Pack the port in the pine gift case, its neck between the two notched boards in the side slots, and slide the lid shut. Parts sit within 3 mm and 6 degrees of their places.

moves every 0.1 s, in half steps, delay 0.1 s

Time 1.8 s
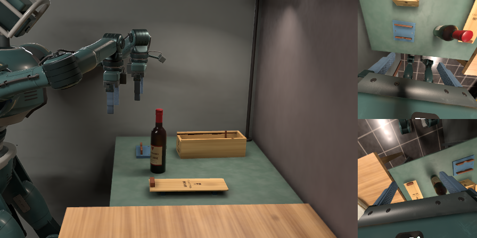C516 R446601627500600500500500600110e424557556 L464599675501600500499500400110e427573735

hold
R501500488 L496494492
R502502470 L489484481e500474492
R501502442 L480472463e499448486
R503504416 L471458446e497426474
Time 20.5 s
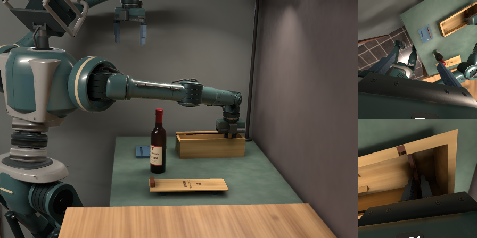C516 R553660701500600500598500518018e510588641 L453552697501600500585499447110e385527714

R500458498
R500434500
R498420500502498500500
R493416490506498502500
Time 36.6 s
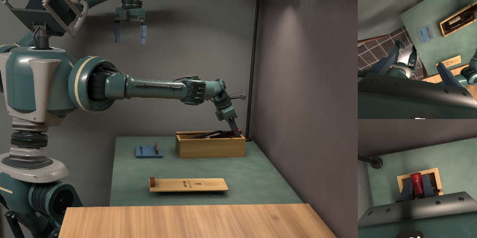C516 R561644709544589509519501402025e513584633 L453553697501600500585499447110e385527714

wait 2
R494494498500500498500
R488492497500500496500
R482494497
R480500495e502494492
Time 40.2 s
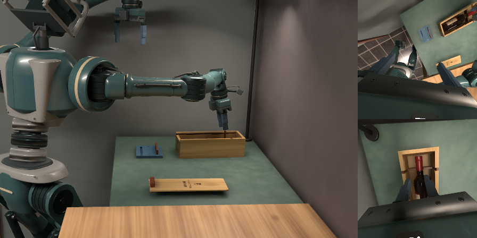C516 R545637708518598506534499406035e513580632 L453553697501600500585499447110e385527714

R396478498494462504500
R398478498496462506500e501488488
R398480498496462506500e500488494
R404484495494462506500e500492500
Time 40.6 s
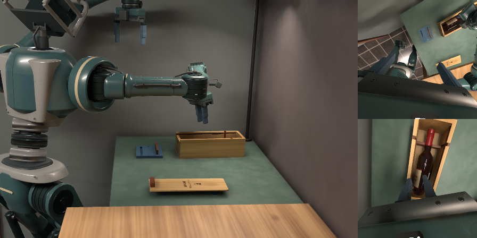C516 R523632707514599507559497419028e514578627 L453552697501600500585500447110e385527714

R412490491494462504500e500496500
R422496490496462504500e500496500 Le500500498
R431504486496462506500
R441512483494462506500
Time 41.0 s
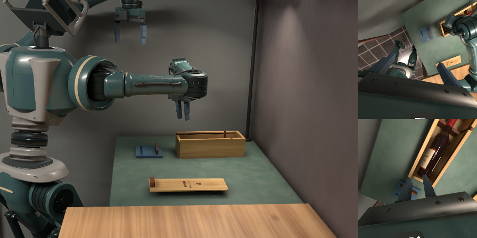C516 R504629705510599507579496439028e514577627 L453553697501600500585499447110e385527714

R451518481494462504500
R457526480496462504500
R463530476496464504500
R465530474494464504500
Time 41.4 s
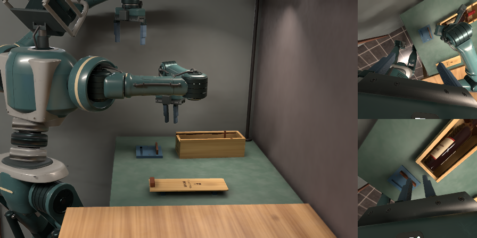C516 R492633701506600505593496464028e514578626 L453553697501600500585499447110e385527714

R465530476494462504500
R465532476496462504500
R467534474496464504500
R471542478496468504500
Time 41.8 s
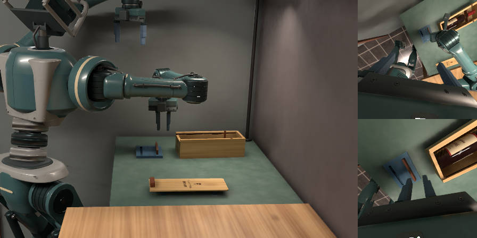C516 R485639695502600502600498492028e514581624 L453553697501600500585499447110e385527714

R477552485498476504500
R486552491498486502500
R496542496500494502500e500508500
R500526500
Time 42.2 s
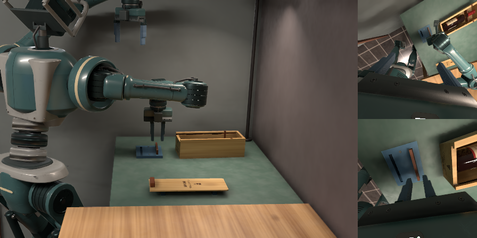C516 R480649691500600500599500510028e514585624 L453553697501600500585499447110e385527714

R502512500
R500504500
hold
hold
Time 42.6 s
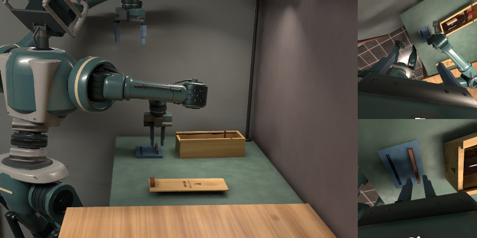C516 R480653691499600501599501511028e514585624 L453552697501600500585499447110e385527714

R500514500500500500490
R500528500
R500534500
R498532500
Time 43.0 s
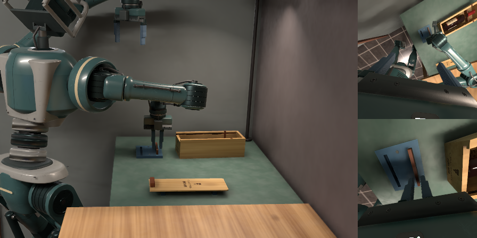C516 R480657691499600501599501511018e513586625 L453553697501600500585500447110e385527714

R498520500
R500506500
hold
R500498500500500500482
hold
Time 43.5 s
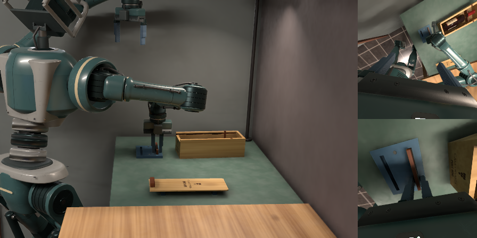C516 R480661691499600501599501511018e513588625 L453553697501600500585499447110e385527714

R500500500
hold
hold
hold
R500484500
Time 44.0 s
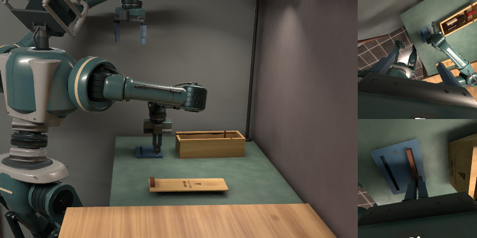C516 R480660691499600501599501511006e513588625 L453553697501600500585499447110e385527714

R500464500
R508444500
R522430499
R546430498500500498500
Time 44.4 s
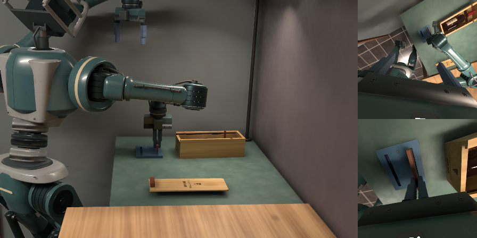C516 R480654691499600501599501511006e513586624 L453553697501600500585499447110e385527714

R570438500500498494500
R586448503500498492500
R592456505500498492500
R596466507501498490500
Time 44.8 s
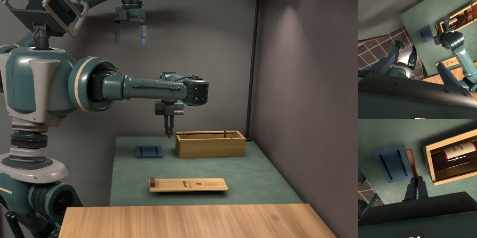C516 R494640692503600501599497512006e514581618 L453553697501600500585499447110e385527714

R598474509503498488500e500486494
R604482512503498486500e498486500
R604490512501498484500
R603496516501498484500
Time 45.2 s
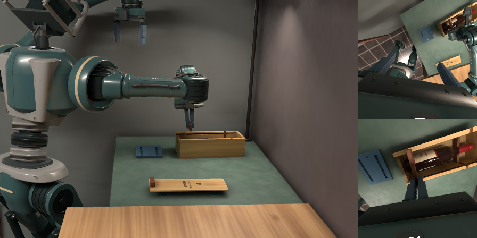C516 R515634694511599502598489514006e514578617 L453552697501600500585499447110e385527714

R601500517503496484500
R601500515503496482500
R601502515503498482500
R587506515501498486500
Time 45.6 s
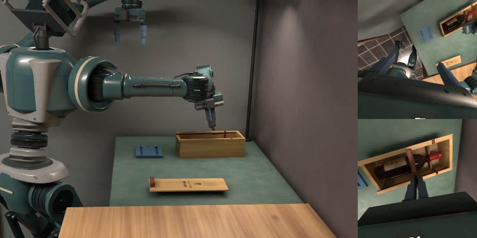C516 R538633697522597504596478516006e514578620 L453552697501600500585499447110e385527714

R567512512501496488500
R540522508
R516528503
R502520500502500500500
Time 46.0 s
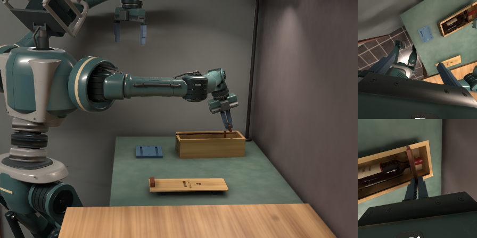C516 R553636700530595505594470517006e514579625 L453553697501600500585499447110e385527714

R500508500
hold
hold
hold
R500508500
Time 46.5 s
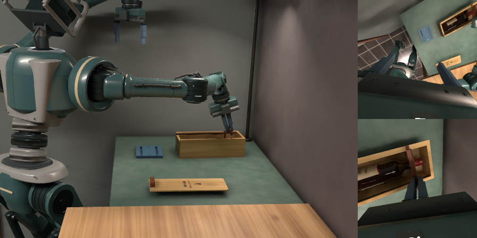C516 R553639700530595506594470517006e514580625 L453553697501600500585499447110e385527714

R500516500
R500518500
R500516502
R496510500
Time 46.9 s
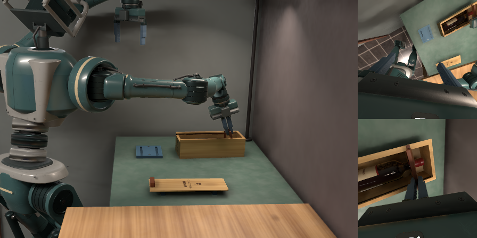C516 R553642700529595506594470517006e514581625 L453553697501600500585500447110e385527714

R494506500
R496504500500500504500
R496504500497500512500
R496506500497500520500
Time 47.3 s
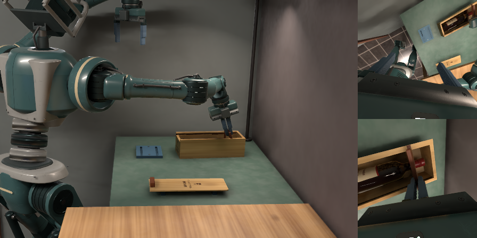C516 R553642700528596506594471517006e514582625 L453553697501600500585500447110e385527714

R496508500495500524500
R496510500495500524500
R496510500495500524500
R494510500497500522500
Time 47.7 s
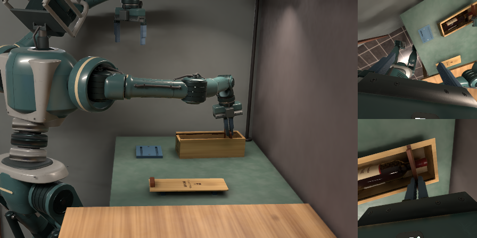C516 R553643700513599503597486518006e513582629 L453553697501600500585500447110e385527714

R494510500497500516500
R494512500497500510500
R492514500
R492512500500500504500
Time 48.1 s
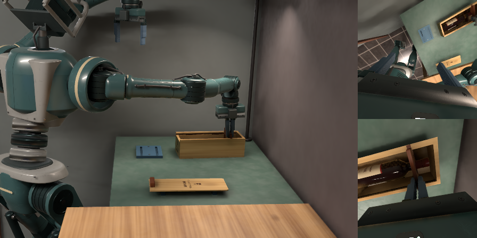C516 R553645700505600501598495518006e512583634 L453553697501600500585500447110e385527714

R494508500
hold
hold
hold
R496508500500500506500
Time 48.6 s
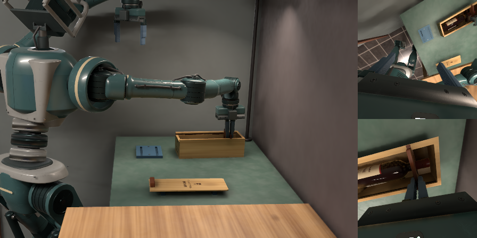C516 R553646700504600501598496518006e512584634 L453553697501600500585500447110e385527714

R496516500497502510500
R498528500498502508500
R498534500
R498528500
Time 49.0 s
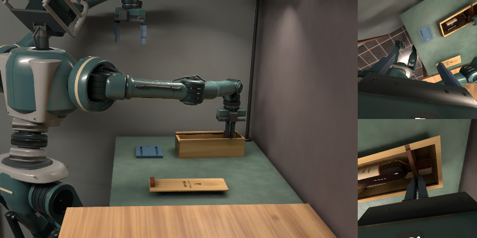C516 R553649700499600500598500517006e512585637 L453553697501600500585499447110e385527714

R498518500
R498510500
R498506500
hold
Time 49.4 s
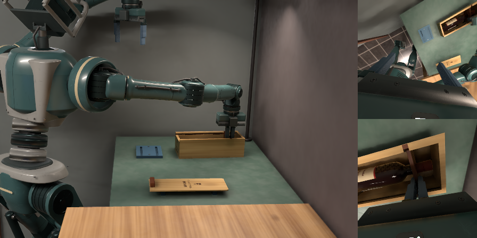C516 R553653700499600500599500517006e511587638 L453552697501600500585499447110e385527714

hold
hold
R498506500500500502512
hold
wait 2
